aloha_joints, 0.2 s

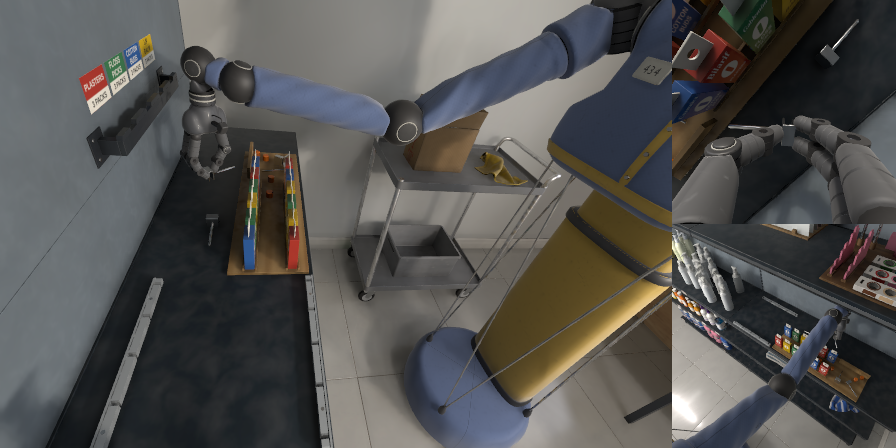R joints 53 7 2 51 14 -103 -53, 1053 -389 104, 1 0 -100, 84 54 1, 10, tips 0 -11 177, 15 22 180, -15 21 180. Torso joints 939. Base. Camera 974 444 583, -29 -73 -63, -96 25 14
[0.923, 0.127, 0.031, 0.884, 0.242, -1.798, -0.927, 0.07, 0.000, -0.011, 0.177, 0.015, 0.022, 0.180, -0.015, 0.021, 0.180, 0.939, 0.000, 0.000, 0.000]

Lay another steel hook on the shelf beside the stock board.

[0.917, 0.119, 0.042, 0.812, 0.231, -1.730, -0.921, 0.00, 0.000, 0.010, 0.166, 0.015, 0.005, 0.174, -0.015, 0.004, 0.174, 0.939, 0.000, 0.000, 0.000]
